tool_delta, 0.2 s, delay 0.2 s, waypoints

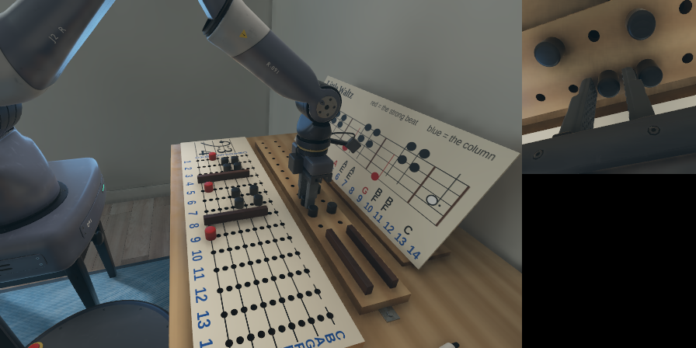R 109 365 518, 0 100 0, 27 0 -96, 30. Base. Camera 383, 1 50 86, 100 -1 0

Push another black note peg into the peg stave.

R500500500500500500470 B500500500
